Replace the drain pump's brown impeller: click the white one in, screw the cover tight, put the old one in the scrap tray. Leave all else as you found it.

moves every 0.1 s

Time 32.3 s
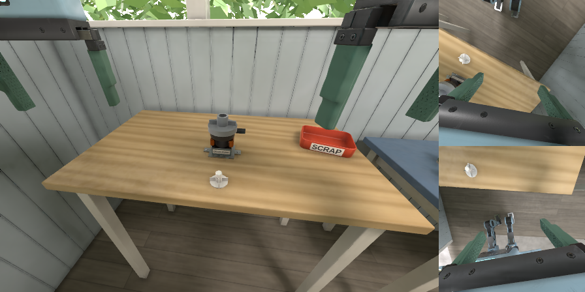C534 R547520295500600499599500515110e613502280 L448523313501600500401500484110e402497258

hold
B504500498
B515500492
B529500484
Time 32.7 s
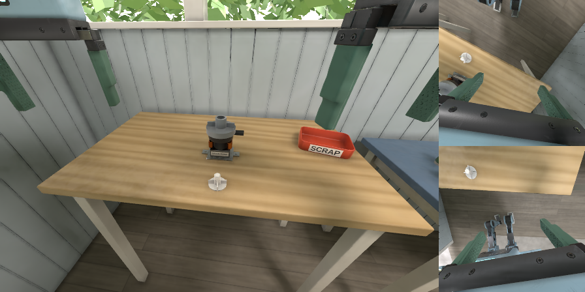C534 R547520295500600500599500515110e612502280 L448522313501600500401501485110e402497257

B543499478
B553499473
B559499469
B559499468
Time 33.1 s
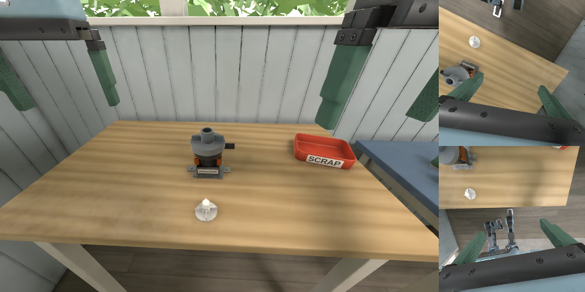C534 R547520295500600499599500515110e612502278 L448523313501600500401500484110e402497253

B557499470
B550499474
B540499479
B527499485
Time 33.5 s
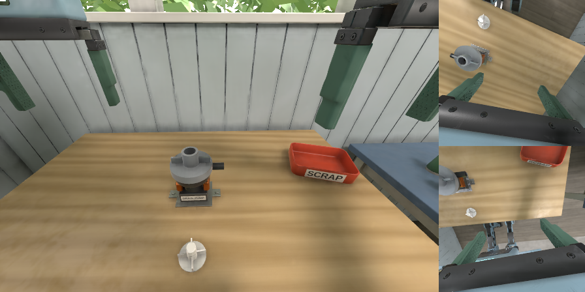C534 R547520295500600499599500515110e612502278 L448523313501600499401500484110e402496255

B512500493
hold
hold
hold
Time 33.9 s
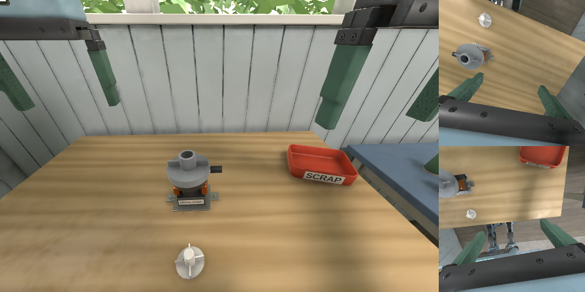C534 R547520295500600499599500515110e613502281 L448523313501600500401500485110e402497259

hold
hold
hold
hold
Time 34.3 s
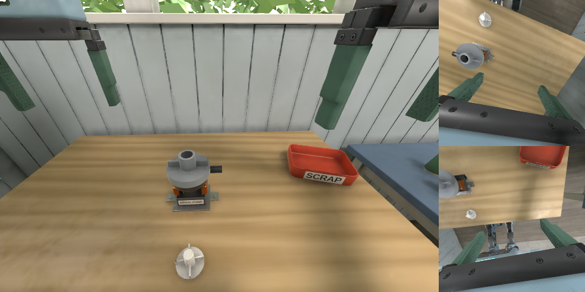C534 R547520295500600499599500515110e613502280 L448523313501600500401500484110e402497258

R500506509500503500500 L506504501500491500500
R500513519501507500500 L512508503501481501495
R500521530500510500500 L519513505501471501500
R500525536500513500500 L525515506500461500497e515494505
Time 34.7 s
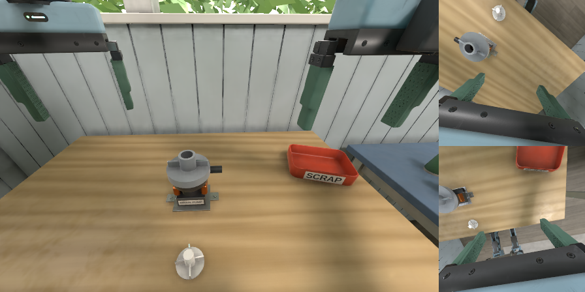C534 R547527304500600499600500504110e612505282 L455527315500600500412500453102e405496259

R499528540500515501500 L530519507500453499500e519492506
R500528541501515501500 L533521508501449499496e522492507
R500527540501514500500 L534522508501447500500e524493507
R499525537500513500500 L534521507500447500496e527493507
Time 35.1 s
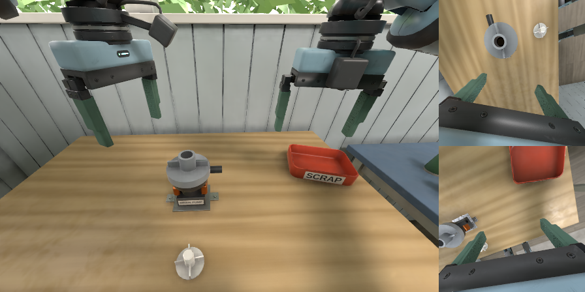C534 R547539322500600500598500482110e611510287 L469536318499600500469500405094e414493262

R499519529500510500500 L534521507500447499500e528494507
R500514520501507500500 L533521507501448499497e527497508
R500507510501504500500 L530519507501452500500e520507513
L525516506501459500500e513517518
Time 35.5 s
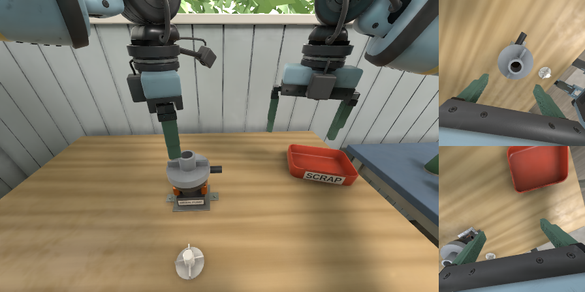C534 R547544329500600500596500473110e608513290 L482545321499600500541500409091e425492267

L518513505500469499500e507517515
L512509503500479499500e506512511
L507503501501490500500e503506505
L503501500501497500500
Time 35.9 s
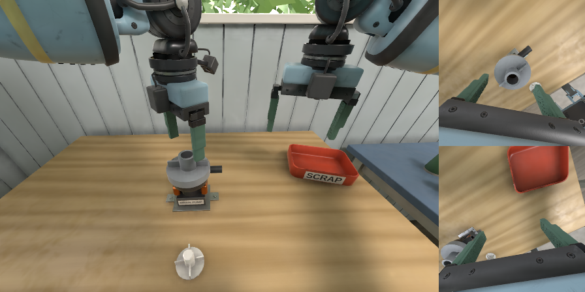C534 R547544329500600500596500473110e608513290 L487548322500600500564500423091e428498271

hold
L499500500
hold
hold
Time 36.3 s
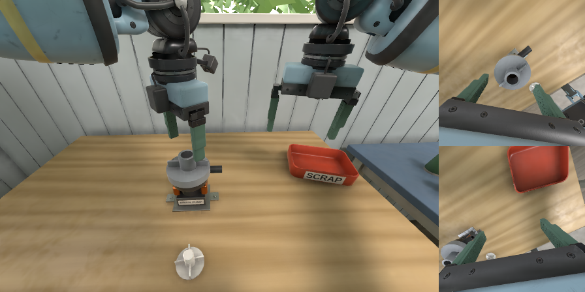C534 R547544329500600500596500473110e608513290 L487548322500600500564500423091e428498271

L504511495499500500500e497509506
L506522491e492519511
L501527491e487522511
L494523492e484516505
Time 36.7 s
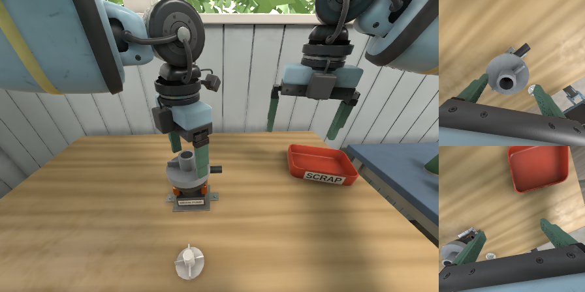C534 R547544329500600500596500473110e608513290 L488557318500600499564500423091e425504274

L490514487500501500500
L489505481500503500500
L495500472500505500500e482504496
L505499467500505500500e490505499
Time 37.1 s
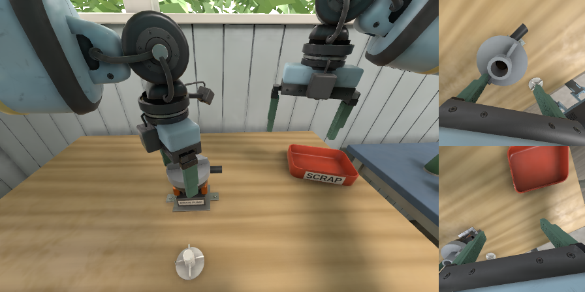C534 R547544329500600500596500473110e609513290 L485559309500600500559500420092e417506273

R500500500 L520500469499506500497
L532499478499506500500
L537499495500506500500
L534500512500507500500
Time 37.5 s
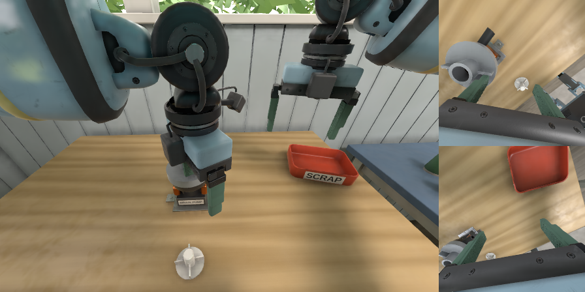C534 R547544329500600500596500473110e608513290 L498558303500600500552500415089e423506275

L524500528499507500500
L510500537500507500500
L490500537500507500500
L473499530500507500500
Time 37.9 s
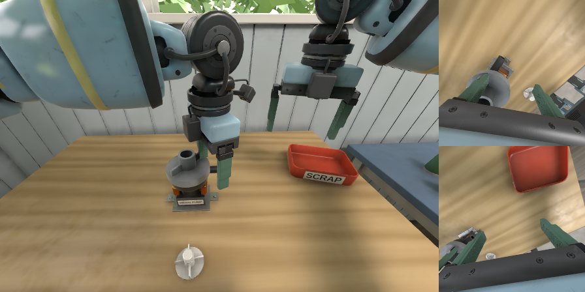C534 R547544329500600500596500473110e608513290 L499558317500600499543499410089e433510279

L461499513500506500500
L458500495501506500500e459499489
L463500479501507500500e459496486
L472499468500507500500e462496484
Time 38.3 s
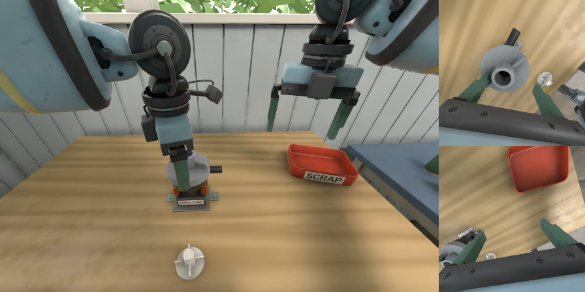C534 R547544329500600500596500473110e609513290 L483558314500600500533500406089e418510276

L491499461499506500500
L510499461499506500500
L527500475500507501500
L536500491500507501500
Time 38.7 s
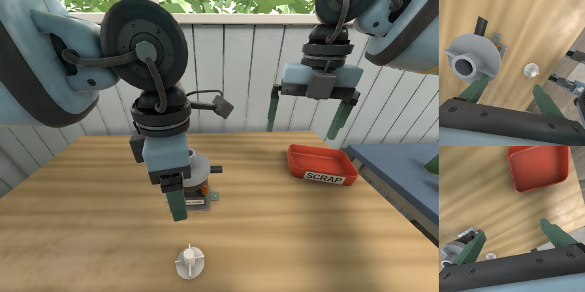C534 R547544329500600500596500473110e609513290 L489558301499600500524501403089e415509274

L537499508499507500500
L532499521499507499500
L516500533500507499500e526504509
L498500539500506500500
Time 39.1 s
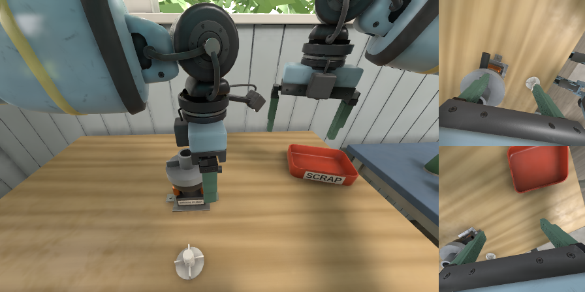C534 R547544329500600500596500473110e608513290 L498558311500600499514499401089e428509278

L481499532
L473500521
L475500510
L482499502500500500485
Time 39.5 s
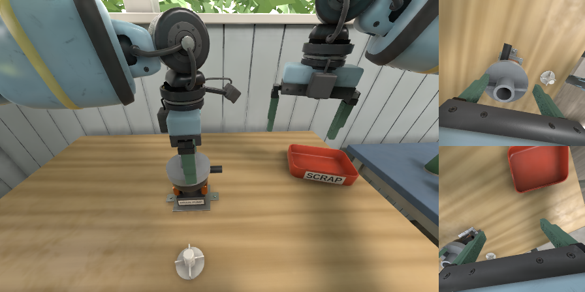C534 R547544329500600500596500473110e609513290 L489557319500600499512499401087e425512278

L490494502
L496490505500500500471
L500492507
L500497506500500500460
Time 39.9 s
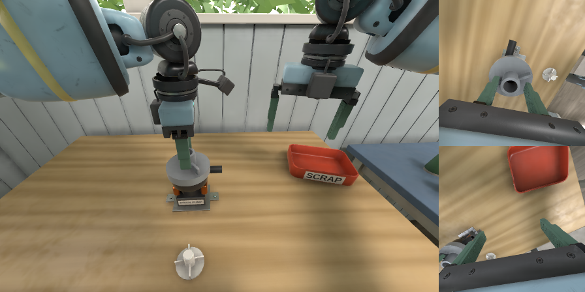C534 R547544329500600500596500473110e608513290 L487554321500600499512499401044e424511278

L500499504501500500460
L500500501501500500463
hold
L500500501500496500500
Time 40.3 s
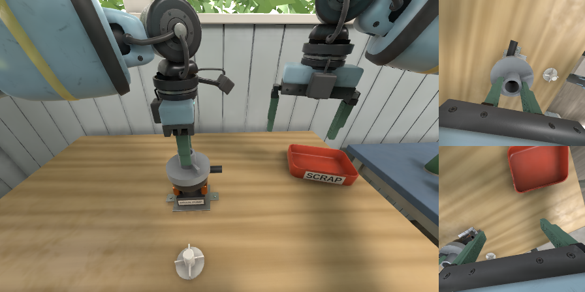C534 R547544329500600500596500473110e608513290 L487554321500600499512499401035e424511278

L500500501501476500500
L500499501501453500500
L500498501501442500500e502485493
L500498501501441500500
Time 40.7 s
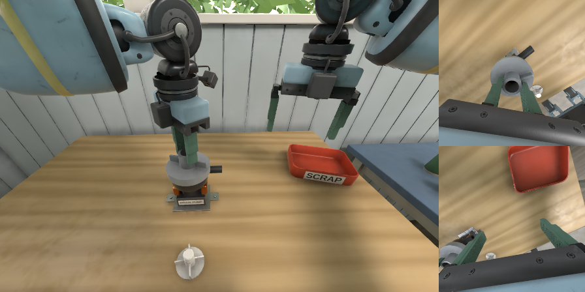C534 R547544329500600500596500473110e608513290 L487554321500600499572499431035e425508277

L500498501501441500500
L500498501501444501500
L500498501501465501500
L499499501501488500500
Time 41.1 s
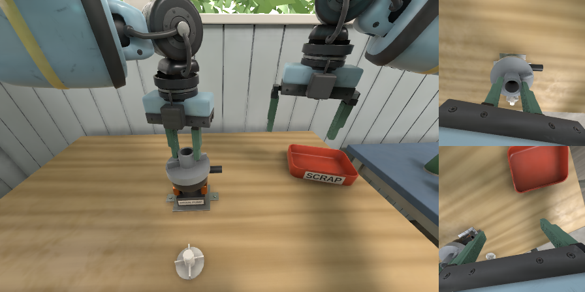C534 R547544329500600500596500473110e608513290 L487554322500600499599500488035e426504275

L499499501501498500500
hold
L500498500
L500488500
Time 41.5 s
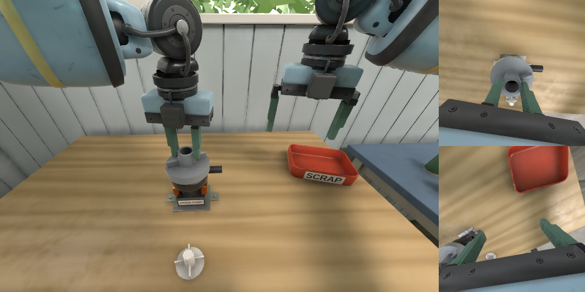C534 R547544329500600500596500473110e608513290 L487553322500600500599500488035e426504275

R498500500500500500494 L498477499
R490501499 L488473498
R479503497500500500484 L475474496
R467505496e479494508 L461485493e471493485
